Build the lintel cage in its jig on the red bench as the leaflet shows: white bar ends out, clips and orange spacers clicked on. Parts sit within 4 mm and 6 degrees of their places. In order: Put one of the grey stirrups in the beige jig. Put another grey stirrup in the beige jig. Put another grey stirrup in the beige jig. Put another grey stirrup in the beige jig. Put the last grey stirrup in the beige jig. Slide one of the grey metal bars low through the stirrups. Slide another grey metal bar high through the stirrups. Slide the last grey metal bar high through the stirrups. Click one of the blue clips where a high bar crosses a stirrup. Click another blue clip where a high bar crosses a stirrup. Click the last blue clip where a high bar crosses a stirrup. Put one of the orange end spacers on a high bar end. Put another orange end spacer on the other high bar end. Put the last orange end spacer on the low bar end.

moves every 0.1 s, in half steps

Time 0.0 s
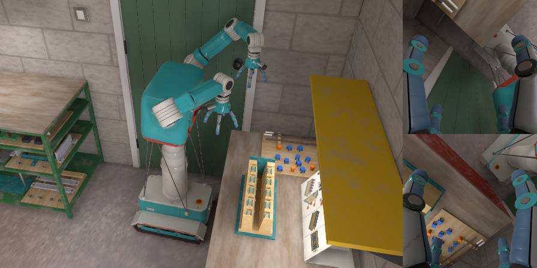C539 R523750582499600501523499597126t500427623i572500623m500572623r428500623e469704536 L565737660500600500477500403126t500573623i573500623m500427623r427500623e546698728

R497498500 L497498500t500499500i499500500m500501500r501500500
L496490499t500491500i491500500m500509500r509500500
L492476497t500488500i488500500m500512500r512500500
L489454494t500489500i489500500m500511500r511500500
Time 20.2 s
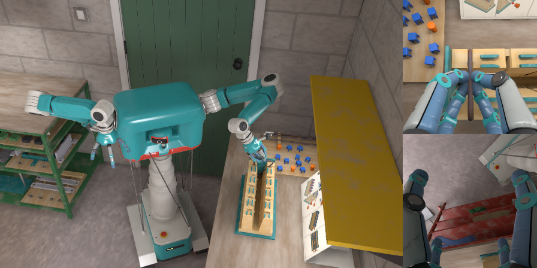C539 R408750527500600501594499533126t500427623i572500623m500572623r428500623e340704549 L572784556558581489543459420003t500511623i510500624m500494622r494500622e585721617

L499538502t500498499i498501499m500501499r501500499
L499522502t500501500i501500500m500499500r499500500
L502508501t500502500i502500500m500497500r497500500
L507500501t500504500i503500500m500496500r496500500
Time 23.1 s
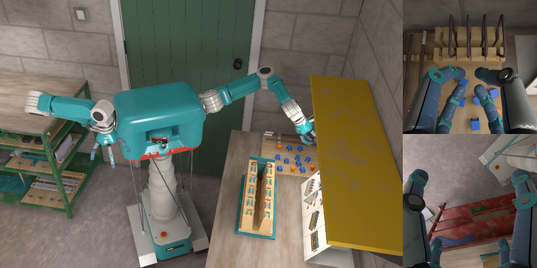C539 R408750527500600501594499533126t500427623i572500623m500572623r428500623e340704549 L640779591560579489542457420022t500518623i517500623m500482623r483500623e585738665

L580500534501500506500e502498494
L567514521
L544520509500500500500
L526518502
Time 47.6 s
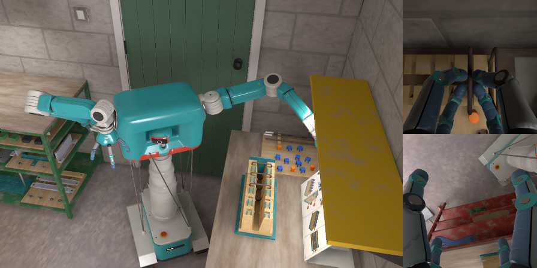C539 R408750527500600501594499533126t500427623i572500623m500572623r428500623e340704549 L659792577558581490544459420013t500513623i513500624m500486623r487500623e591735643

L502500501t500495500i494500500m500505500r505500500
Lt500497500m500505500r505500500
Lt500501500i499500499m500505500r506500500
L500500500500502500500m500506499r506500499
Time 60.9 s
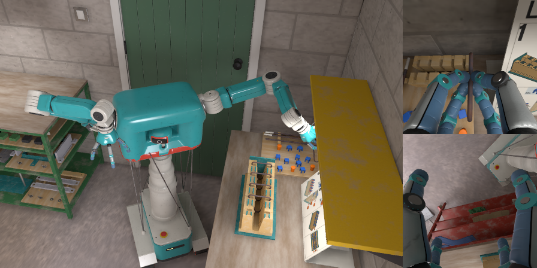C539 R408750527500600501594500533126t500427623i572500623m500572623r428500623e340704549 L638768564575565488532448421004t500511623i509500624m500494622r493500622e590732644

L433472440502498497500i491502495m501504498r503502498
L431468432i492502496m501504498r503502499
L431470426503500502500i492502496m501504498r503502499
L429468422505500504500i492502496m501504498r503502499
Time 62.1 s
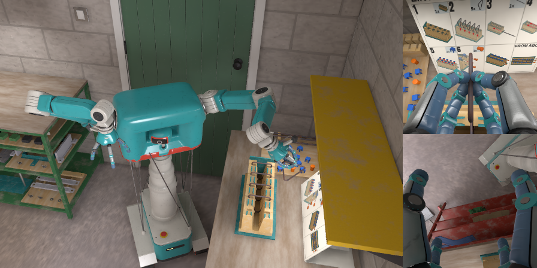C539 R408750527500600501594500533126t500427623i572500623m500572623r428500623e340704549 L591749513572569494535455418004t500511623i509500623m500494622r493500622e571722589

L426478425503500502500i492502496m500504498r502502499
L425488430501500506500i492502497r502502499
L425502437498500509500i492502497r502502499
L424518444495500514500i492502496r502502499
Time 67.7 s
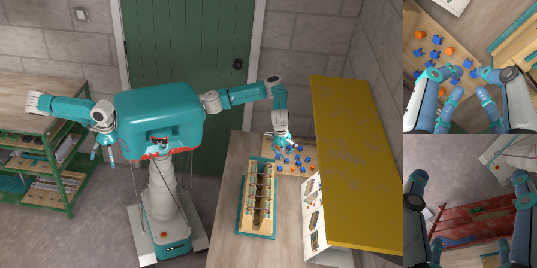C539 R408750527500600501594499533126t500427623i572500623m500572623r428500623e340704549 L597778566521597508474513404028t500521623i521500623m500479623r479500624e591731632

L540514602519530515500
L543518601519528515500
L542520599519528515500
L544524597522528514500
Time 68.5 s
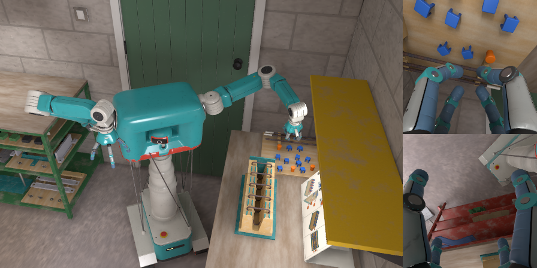C539 R408750527500600501594499533126t500427623i572500623m500572623r428500623e340704549 L617789610508594532432529432028t500521623i521500623m500479623r479500624e586733659

L550530592521528512500
L545534588519526512500
L537540577514520508500
L524540557509514505500
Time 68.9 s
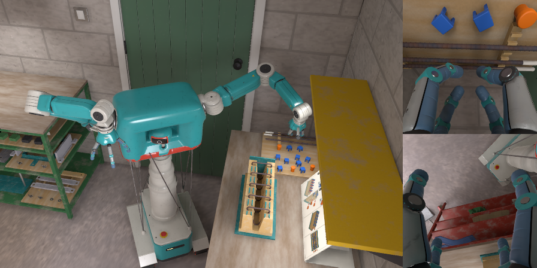C539 R408750527500600501594499533126t500427623i572500623m500572623r428500623e340704549 L626798628508590542420531449028t500521623i521500623m500479623r479500624e584732664

L511532531
L503518515
L501506506500500500500
hold
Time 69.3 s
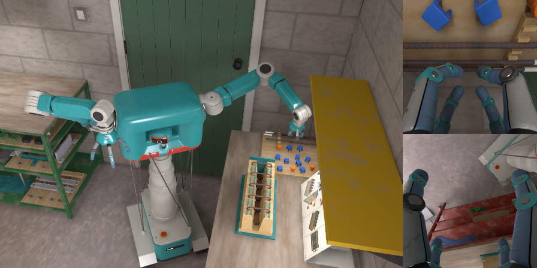C539 R408750527500600501594499533126t500427623i572500623m500572623r428500623e340704549 L627802631508590543419531450028t500521623i521500623m500479623r479500624e584732665

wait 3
L498498499
hold
hold
L500498500
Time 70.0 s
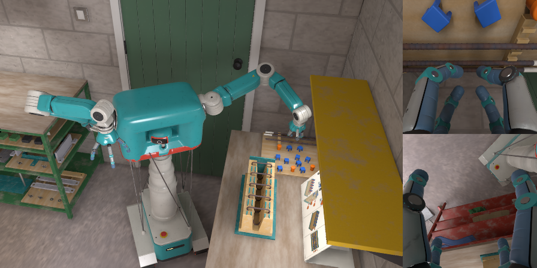C539 R408750527500600501594499533126t500427623i572500623m500572623r428500623e340704549 L627802631508590543419531450028t500521623i521500623m500479623r479500624e584732665

hold
hold
L499510504
L499522512
L499534517e503510502
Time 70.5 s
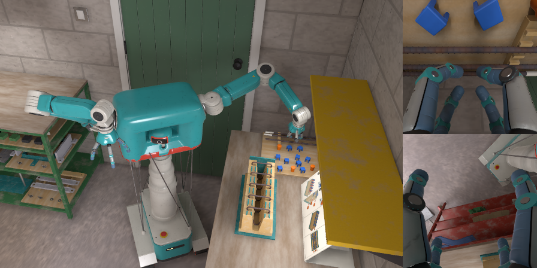C539 R408750527500600501594499533126t500427623i572500623m500572623r428500623e340704549 L627806632508590543419531450028t500521623i521500623m500479623r479500624e584732665

L500540520
L501536516500500500500
L502526514
L501512508
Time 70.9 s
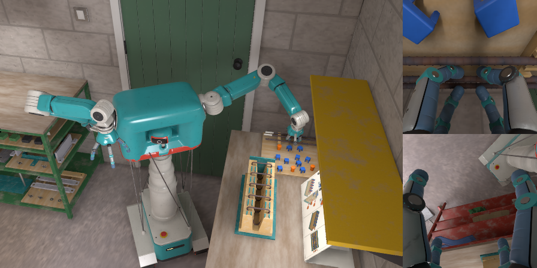C539 R408750527500600501594499533126t500427623i572500623m500572623r428500623e340704549 L627813635508590543419531450028t500521623i519500623m500479623r479500624e584733665

hold
hold
Lt500496500i497500501m500504500r505500500
Lt500495500i496500501m500505500r506500500
Lt500495500i495500500m500505500r506500500
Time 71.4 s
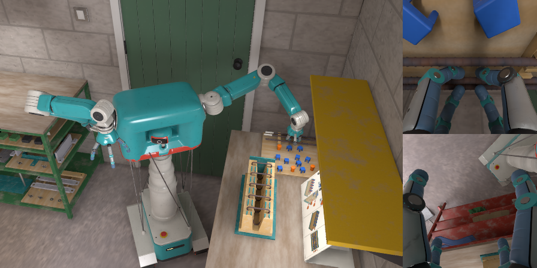C539 R408750527500600501594499533126t500427623i572500623m500572623r428500623e340704549 L627813635508590543419531450023t500518623i518500624m500482623r482500624e584733665

L500498500t500495500i494500500m500505500r506500500
Lt500495500i494500500m500505500r506500500
Lt500495500i499500499m500506500r502500499
Lt500494497i489500494m500510495r512500494
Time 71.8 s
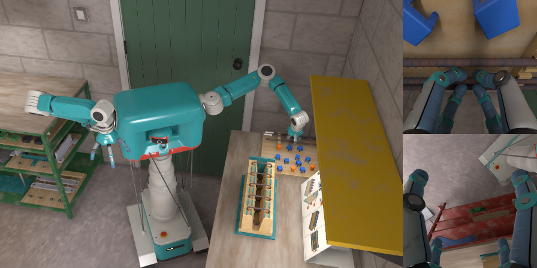C539 R408750527500600501594499533126t500427623i572500623m500572623r428500623e340704549 L627813635508590543419531450015t500514624i514500624m500486624r486500625e584733665

Lt500481487i471500479m500527480r530500479
Lt500471476i460500463m500539462r540500462
Lt500471474i459500458m500539459r540500458
Lt500473476i460500458
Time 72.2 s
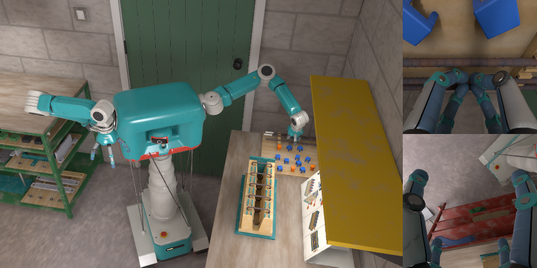C539 R408750527500600501594499533126t500427623i572500623m500572623r428500623e340704549 L627813635507590543419531450007t500510621i511500622m500489622r489500622e584733665

Lr540500457
L500496500
L500484500
L500470500
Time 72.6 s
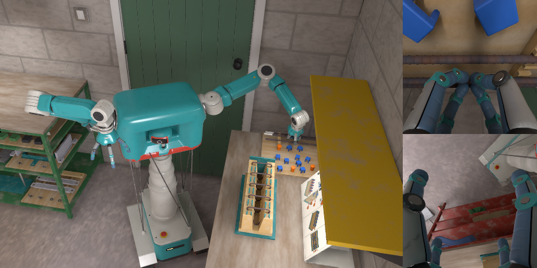C539 R408750527500600501594500533126t500427623i572500623m500572623r428500623e340704549 L627811635507590543419531450007t500510621i511500622m500489622r489500622e584733665

L499466502
L499466502
L500478500
L500490500
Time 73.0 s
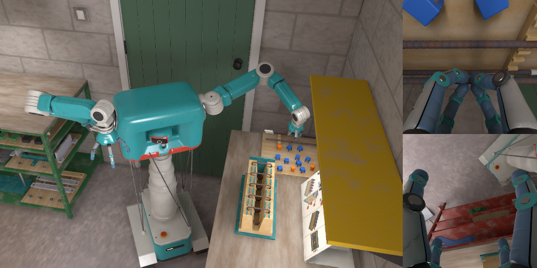C539 R408750527500600501594499533126t500427623i572500623m500572623r428500623e340704549 L627806635507590543419531450007t500510621i511500622m500489622r489500622e583733667

hold
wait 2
L497484500
L494470501
L485450503
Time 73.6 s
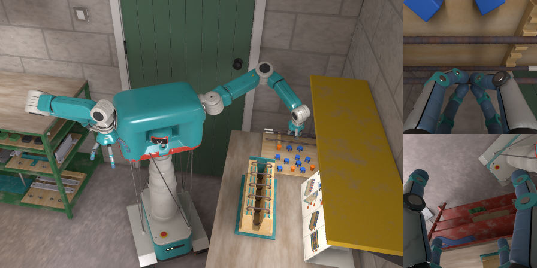C539 R408750527500600501594499533126t500427623i572500623m500572623r428500623e340704549 L627803635507590543419531450007t500510621i511500622m500489622r489500622e582732668

L469432507
L451422508
L436426511
L421438514
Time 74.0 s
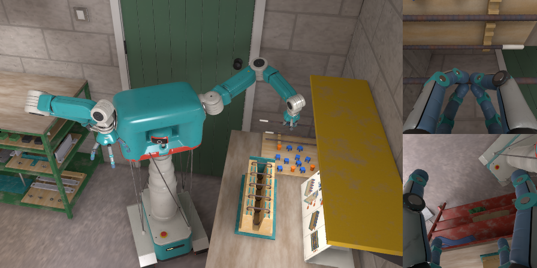C539 R408750527500600501594500533126t500427623i572500623m500572623r428500623e340704549 L617788637508590543419531450007t500510621i511500622m500489622r489500622e576730676

L412452515e455472539
L418458515e452460529
L429458513e459468524
L451468508
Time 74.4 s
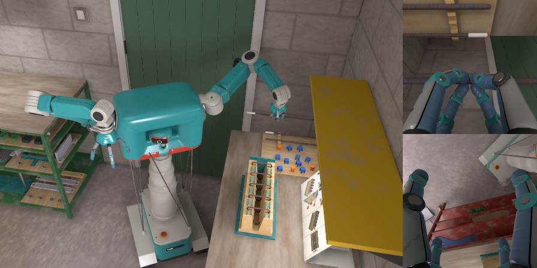C539 R408750527500600501594499533126t500427623i572500623m500572623r428500623e340704549 L599779640508590543419531451007t500510621i511500622m500489622r489500622e566724684

L471480505
L488488503
hold
hold
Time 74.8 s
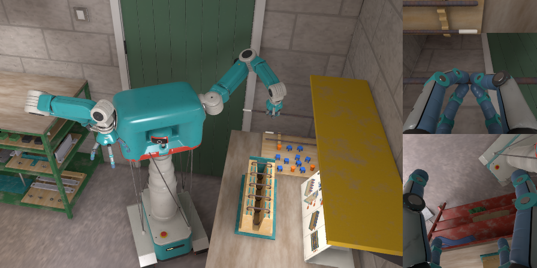C539 R408750527500600501594499533126t500427623i572500623m500572623r428500623e340704549 L595776641508590543419531450007t500510621i511500622m500489622r489500622e564723685

hold
B499500496
B497500486
B495500470
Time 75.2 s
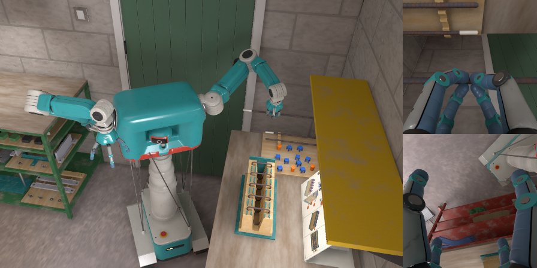C539 R407750528500600501595499532126t500427623i572500623m500572623r428500623e339704551 L596776639508590543418531452007t500510621i511500622m500489622r489500622e565723684

L497496500 B492500455
R497498500 B489499443
R497498500 L500496497 B488498434
B487497427
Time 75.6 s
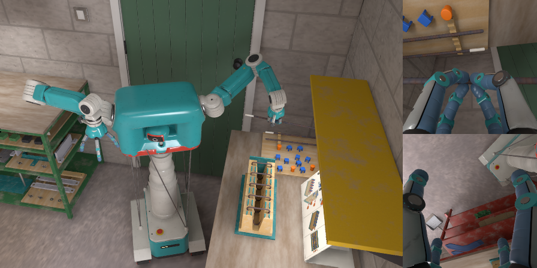C539 R393750540500600501598499517126t500427623i572500623m500572623r428500623e329704572 L596776622514590542412531464007t500510621i511500622m500489622r489500622e573723670

R499498502 B487496424
L500498500 B488494423
B488493426
B490492434
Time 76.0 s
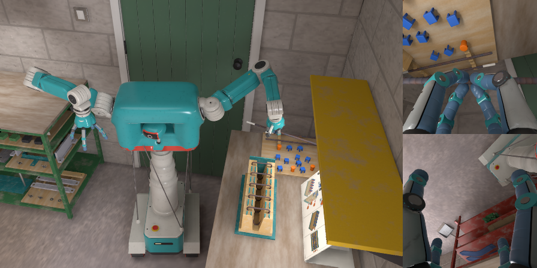C539 R378750556501600501600499500126t500427623i572500623m500572623r428500623e322704599 L593776600522590538407531480007t500510621i511500622m500489622r489500622e579723652

B492491448
B494489466
R501498498 L500496503
hold
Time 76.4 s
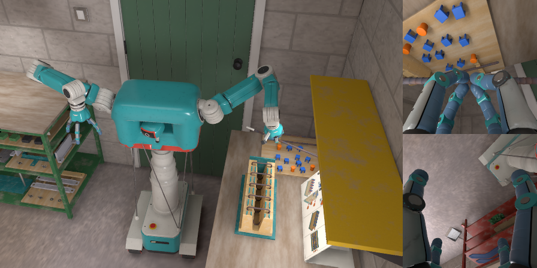C539 R372750564501600501599499490126t500427623i572500623m500572623r428500623e319704612 L590776588525590536405531489007t500510621i511500622m500489622r489500622e581723641

R503498500 L500496503
hold
L500498503
hold
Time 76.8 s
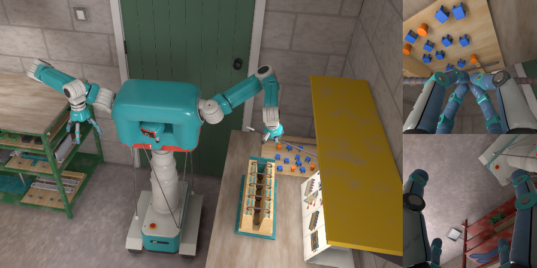C539 R372750564501600501599499490126t500427623i572500623m500572623r428500623e320704613 L590776588525590536405531490007t500510621i511500622m500489622r489500622e581723641

hold
hold
B500500500
B504500500
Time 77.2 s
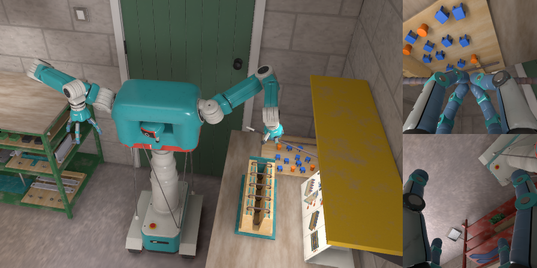C539 R372750564501600501599499490126t500427623i572500623m500572623r428500623e320704613 L590776588525590536405531490007t500510621i511500622m500489622r489500622e581723641

B512500500
B521500501
B530501505
B539501506
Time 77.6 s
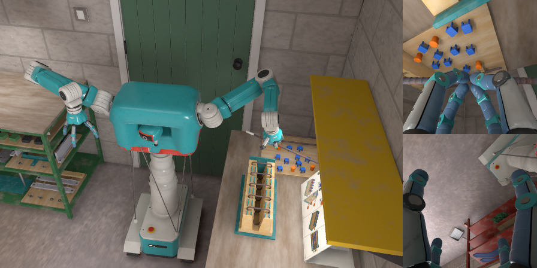C539 R370750557501600500599499488126t500427623i572500623m500572623r428500623e318704606 L588776576526590535405531491007t500510621i511500622m500489622r489500622e580723629

B548501505
B555501503
B561502501
B564502499
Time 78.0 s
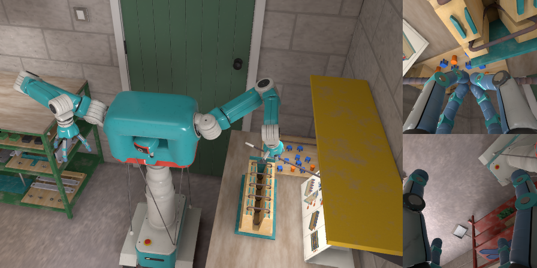C539 R367750533501600501599499488126t500427623i572500623m500572623r428500623e315704582 L585776553526590536405531491007t500510621i511500622m500489622r489500622e577723606

B566502498
B566501496
B566501494
B563501493
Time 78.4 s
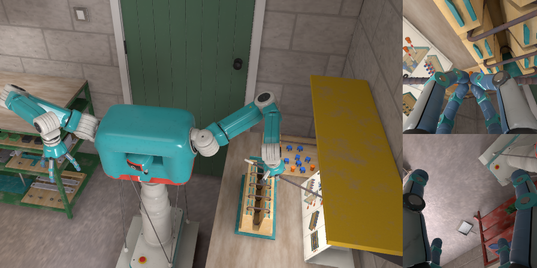C539 R363750504501600501599499487126t500427623i572500623m500572623r428500623e312704554 L581776523526590536405531492007t500510621i511500622m500489622r489500622e573723576

B559501493
B554500494
B545500494
B538500497
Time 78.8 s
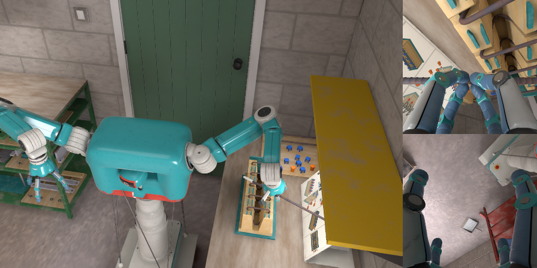C539 R359750482501600501599499486126t500427623i572500623m500572623r428500623e308704533 L577776497527590535405531493007t500510621i511500622m500489622r489500622e570723551

B529500499
B519500499
B509500499
hold
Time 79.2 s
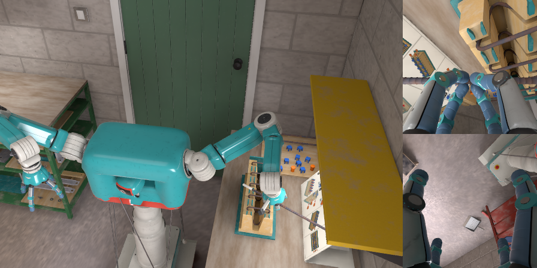C539 R358750473501600501599499486126t500427623i572500623m500572623r428500623e307704524 L576776488527590535405531494007t500510621i511500622m500489622r489500622e569723541

hold
hold
hold
hold
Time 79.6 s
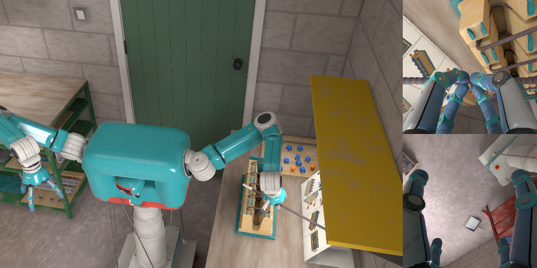C539 R358750473501600501599499486126t500427623i572500623m500572623r428500623e307704524 L576776488527590535405531494007t500510621i511500622m500489622r489500622e569723541

B500500500
B500500506
B499500517
B499500533
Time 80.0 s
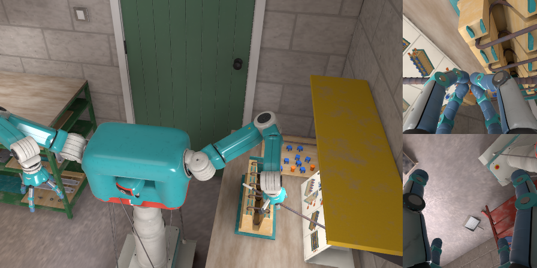C539 R358750472501600501599499487126t500427623i572500623m500572623r428500623e307704522 L576776490526590536405531492007t500510621i511500622m500489622r489500622e569723543

R502496504 L501496506 B498501547
R501498498 L500498503 B498502558
R501498498 B498502567
L500496503 B498504572
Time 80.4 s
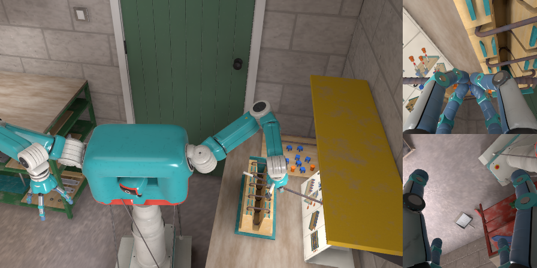C539 R369750462500600501600499503126t500427623i572500623m500572623r428500623e311703503 L582776514520590539408531477007t500510621i511500622m500489622r489500622e566723565

B498505575
R500498500 B498507575
B498509571
B498510562
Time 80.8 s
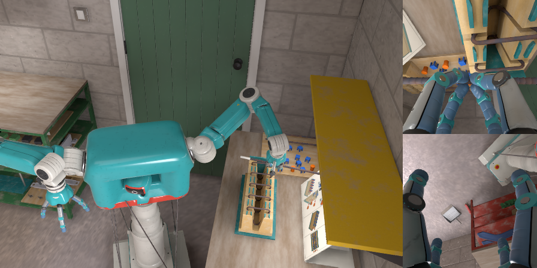C539 R387750450500600501597500524126t500427623i572500623m500572623r428500623e321703478 L583776546512590542414531458007t500510621i511500622m500489622r489500622e556723593

L500496500 B498512553
B499513543
L500498497 B500514532
B502514518
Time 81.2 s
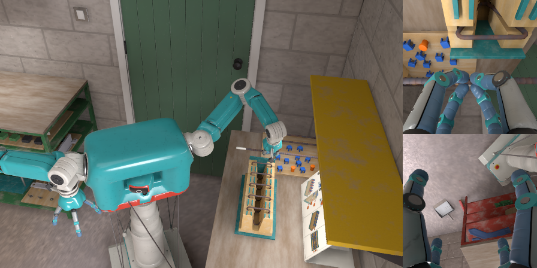C539 R397750446500600501594500535126t500427623i572500623m500572623r428500623e328703466 L581777564507590543420531449007t500510621i511500622m500489622r489500622e549723608

R497498500 L500496497
R497498500
hold
hold
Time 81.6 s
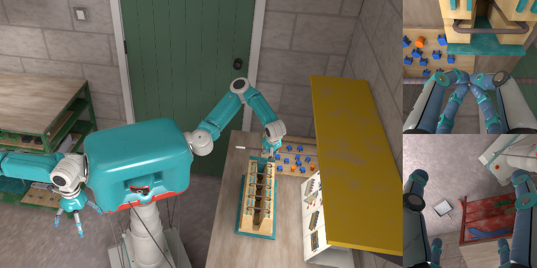C539 R398750445500600501593499536126t500427623i572500623m500572623r428500623e329703464 L581776566506590544421531447007t500510621i511500622m500489622r489500622e548723609

hold
L500496487498496499500 B500500500
L499496472495490496500
L497496452493480492500
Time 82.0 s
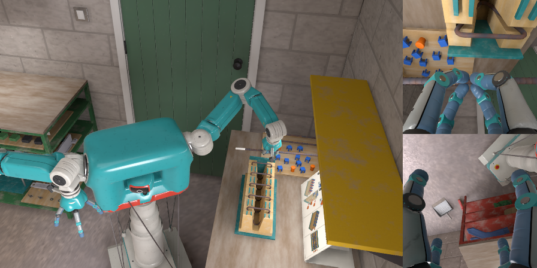C539 R398750446500600501593499536126t500427623i572500623m500572623r428500623e329703465 L580776563505590542423531444007t500510621i511500622m500489622r489500622e550723608

L497498429490472490500
L494498417489468489500
L488498417487468490500
L482498418486468489500
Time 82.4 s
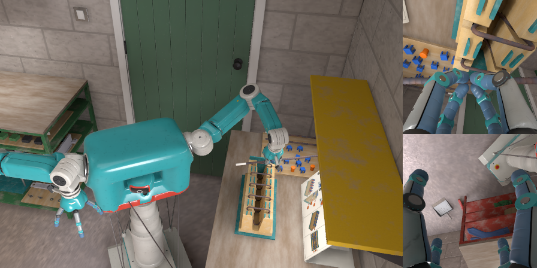C539 R398750445500600501593499536126t500427623i572500623m500572623r428500623e329703464 L579777546503593536440531426007t500510621i511500622m500489622r489500622e560725597

L478498417486466489500
L474498419487466490500
L471498420487468490500
L467498419487466490500
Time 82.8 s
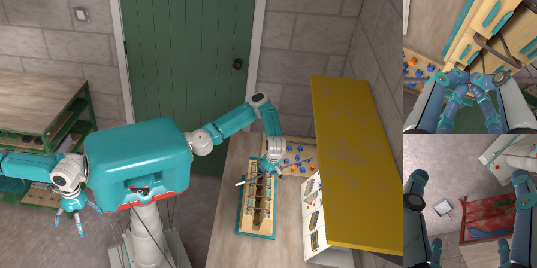C539 R398750445500600501593499536126t500427623i572500623m500572623r428500623e329703464 L573777527502596527464526411007t500510621i511500622m500489622r489500622e569729585

L466498420489466491500
L468498420487466490500
L470498418487466490500
L471498420487468490500e520518429
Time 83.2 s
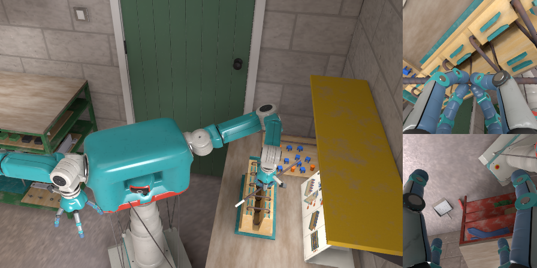C539 R398750445500600501593499536126t500427623i572500623m500572623r428500623e329703464 L566777508503598519490519402007t500510621i511500622m500489622r489500622e576734570

L473498421487468490500e512510429
L476498420486468489500e510514429
L478498420486468489500e506516426
L481500420486466489500
